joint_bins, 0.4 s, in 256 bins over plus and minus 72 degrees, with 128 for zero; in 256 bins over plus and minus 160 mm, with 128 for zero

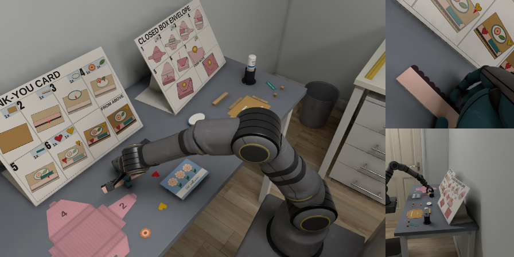R joints -30 28 -13 99 -38 31 73, 559 108 -2, 0 0 -100, 91 -41 0, 16, tips 14 19 91, 14 59 91, 5 37 56. Torso joints 426. Base. Camera 77 498 765, 38 -62 -69, -85 -52 0

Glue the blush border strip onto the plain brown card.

130 123 130 126 131 134 122 5 128 130 127 128 126 127 128 128 127 128 128 128 128
